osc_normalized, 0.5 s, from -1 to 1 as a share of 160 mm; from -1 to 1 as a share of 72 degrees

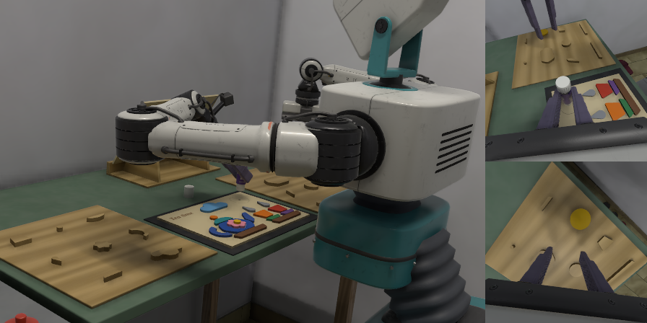R 455 -364 62, 0 0 -100, -85 -52 0, 60. L 448 -85 73, -10 -72 -68, -99 14 0, 23. Camera -374 1050 469, 57 -78 -25, -79 -60 9

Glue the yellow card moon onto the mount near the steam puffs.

[0.121, -0.453, -0.087, 0.001, 0.004, -0.146, 0.06, 0.000, 0.000, 0.000, 0.000, 0.000, 0.000, 1.00]
